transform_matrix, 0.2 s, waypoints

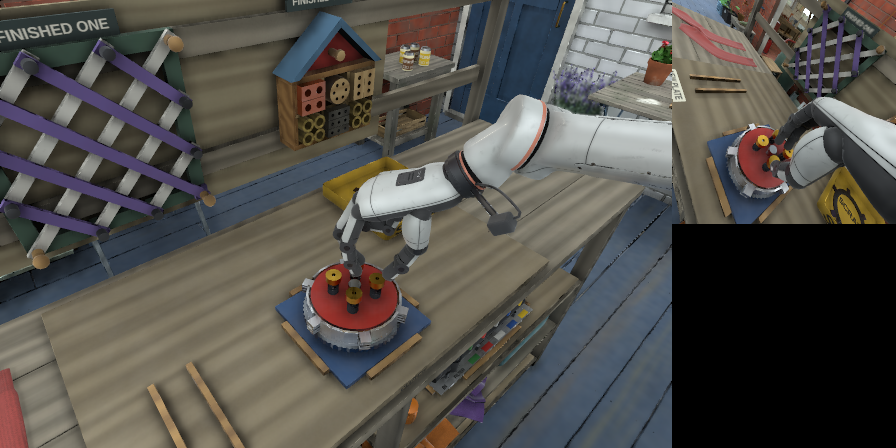R 555 36 152, 9 8 -99, 81 58 12, 31, tips 22 40 176, 34 92 178, 9 92 177, -14 56 89, -30 56 79. Base. Camera 239 390 614, 59 -51 -63, -63 -77 3
matrix: -0.585 0.805 0.094 0.555 0.811 0.580 0.078 0.036 0.008 0.121 -0.993 0.152; gripper: 0.031; thumb: 0.022 0.040 0.176; index: 0.034 0.092 0.178; middle: 0.009 0.092 0.177; ring: -0.014 0.056 0.089; little: -0.030 0.056 0.079
base: 0.000 0.000 0.000

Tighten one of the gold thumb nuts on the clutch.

matrix: -0.870 0.493 0.011 0.582 0.493 0.869 0.047 0.063 0.013 0.046 -0.999 0.153; thumb: 0.021 0.040 0.176; middle: 0.009 0.093 0.177; ring: -0.014 0.057 0.093; little: -0.030 0.056 0.084
base: 0.000 0.000 -0.001
